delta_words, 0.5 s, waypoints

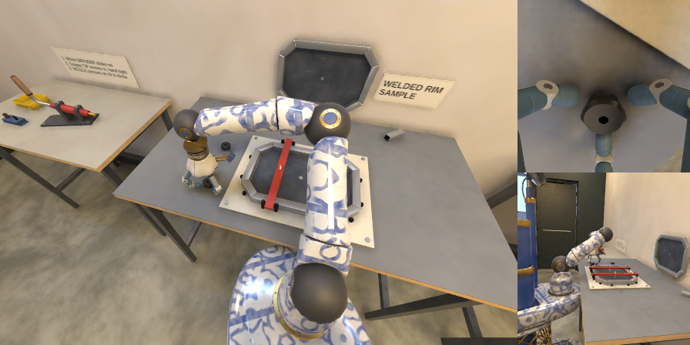R -172 554 406, 0 100 1, -30 0 -95, 51, tips 0 -34 135, 29 17 135, -29 17 135. Base. Camera 561, 0 77 64, 100 0 0

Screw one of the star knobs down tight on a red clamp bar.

R down 1 tipaway 0 close 23t500511498i490494498m511494498 B500500500
